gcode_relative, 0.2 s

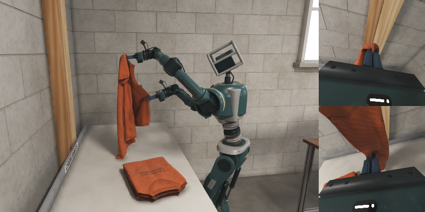R 498 252 1206, 68 66 -32, 70 -72 0, 3. L 597 360 1490, 76 63 -14, 64 -77 0, 3. Base. Camera -495 1445 1527, 58 -78 -23, -80 -60 0

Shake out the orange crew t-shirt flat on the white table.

T1 G91 G1 X-21.0 Y-20.2 Z27.4 A-2.4 B2.8 C2.0 S0.4
T2 G91 G1 X5.1 Y4.8 Z-1.4 A-1.7 B2.0 C-1.3 S0.4
